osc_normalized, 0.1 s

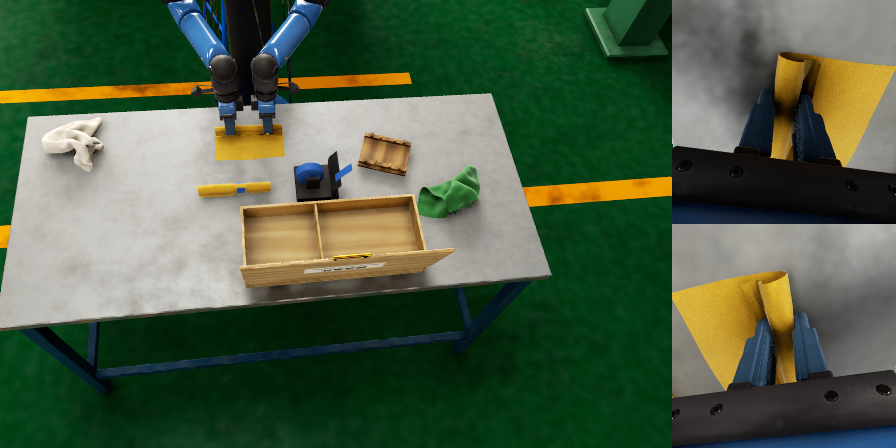R 403 -110 879, 16 -1 -99, -99 6 -16, 21. L 410 5 879, 15 -1 -99, 99 -7 15, 22. Base. Camera 1534 -88 2312, -46 15 -88, 18 98 8

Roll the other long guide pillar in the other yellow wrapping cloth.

[-0.004, 0.001, 0.005, 0.000, 0.071, 0.001, 0.76, -0.002, -0.001, 0.007, 0.005, 0.067, 0.005, 0.74, 0.000, 0.000, 0.000]
